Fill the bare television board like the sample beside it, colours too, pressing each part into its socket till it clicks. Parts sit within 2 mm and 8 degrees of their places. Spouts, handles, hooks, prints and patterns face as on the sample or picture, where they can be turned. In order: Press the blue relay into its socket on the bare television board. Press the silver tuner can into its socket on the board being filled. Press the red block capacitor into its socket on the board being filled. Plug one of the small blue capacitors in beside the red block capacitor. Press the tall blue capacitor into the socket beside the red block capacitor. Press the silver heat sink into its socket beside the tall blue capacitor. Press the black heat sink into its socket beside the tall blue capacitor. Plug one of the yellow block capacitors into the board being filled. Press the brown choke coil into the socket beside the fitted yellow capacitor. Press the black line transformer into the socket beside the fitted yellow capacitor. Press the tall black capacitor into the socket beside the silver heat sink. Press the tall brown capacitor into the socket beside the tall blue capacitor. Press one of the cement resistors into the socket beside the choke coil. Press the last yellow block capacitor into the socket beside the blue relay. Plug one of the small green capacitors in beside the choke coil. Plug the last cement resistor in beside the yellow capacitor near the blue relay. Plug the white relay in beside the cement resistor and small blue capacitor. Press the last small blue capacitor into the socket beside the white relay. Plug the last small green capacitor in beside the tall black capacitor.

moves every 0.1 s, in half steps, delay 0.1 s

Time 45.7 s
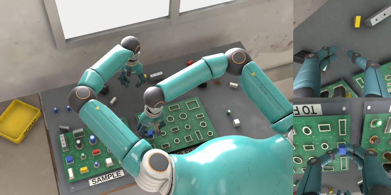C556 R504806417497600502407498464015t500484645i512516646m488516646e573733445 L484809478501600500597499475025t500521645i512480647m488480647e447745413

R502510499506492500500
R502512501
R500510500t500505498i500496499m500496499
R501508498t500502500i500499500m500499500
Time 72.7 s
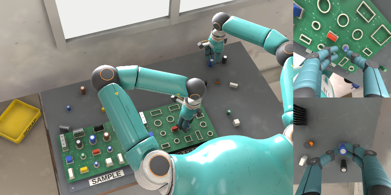C556 R572812513500600500467500595014t500484645i512515646m488515647e625742461 L539806426500600500558500581019t500518646i512482646m488483646e465733424

L497522497500498500500e501508502
L500524500e505504504
L499528498t500502501e507510506
L497528495t500504502e506516508
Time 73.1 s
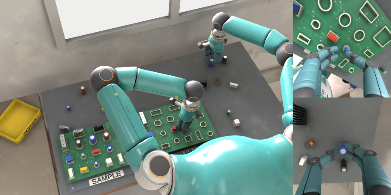C556 R572812513500600500467500595014t500484645i512515646m488515646e625743462 L539807427501600502557497582015t500515643i512482646m488483646e465733424

Lt500505503
Lt500506504
Lt500507505
R499496502t500517493i500487495m500486495 L494522492t500508505
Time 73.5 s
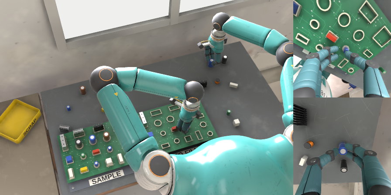C556 R572812513500600500467500595014t500484645i512515646m488515646e625742461 L539807427502600503557497582015t500514642i512482646m488483646e465733424

R498482499t500525487i500480491m500480491 L494510492t500509506
R495466494t500526486i500479491m500478490 L495496494t500516505i500495500m500494500
R482452476t500526486 L495482496t500516504i500494500
R470448455502500501500i500479490 L489468501498498501500t500515502
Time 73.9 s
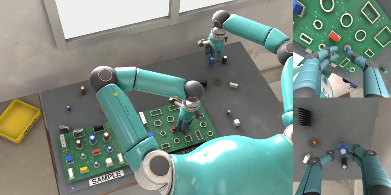C556 R570806510500600500467500595012t500485645i512515646m488515646e626739461 L538805426500600501558499582031t500527648i512479646m488479646e465732423

R457452433e505456489 L466460502499492502500t500500499
R451462420e499458489 L439460501500488500500t500494498
R444472414500500500500 L415464499498484499500t500493498
R442478414 L403472502498482499500
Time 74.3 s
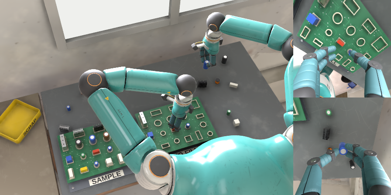C556 R560797494500600501468499595012t500485645i512515646m488515646e626731459 L526797426500600500550499586033t500526646i512477646m488477646e453728413

R443484412 L399480503499480502500t500498499
R443484412499500502500 L397482502499480502500e430500406
R443488412e469476493 L398484501500480500500e438500400
R441492411e459476492 L395484502500480500500
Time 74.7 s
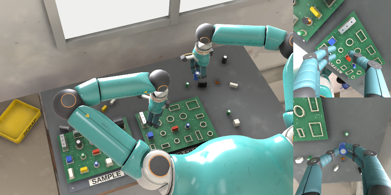C556 R548794475499600502468498595012t500485645i512515646m488515646e621726457 L504793427501600500537500593031t500524645i512477646m488477646e437729392

R443494412500500500500 L395488502499480502500
R443498412502500501500 L397490502499480502500
R443500412 L403488502500480500500
R443504412 L411490503500480500500
